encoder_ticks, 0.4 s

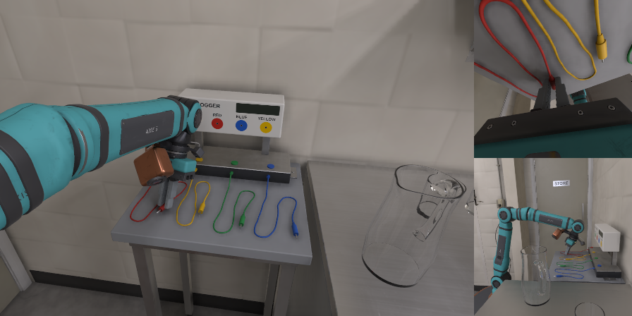R joints -15 9 95 5 99 -168, 631 169 923, -40 -2 -91, 5 -100 0, 11. Camera 229 -245 1374, 77 41 -50, 49 -87 3
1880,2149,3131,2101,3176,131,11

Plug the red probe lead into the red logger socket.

1916,2125,3087,2209,3199,411,0
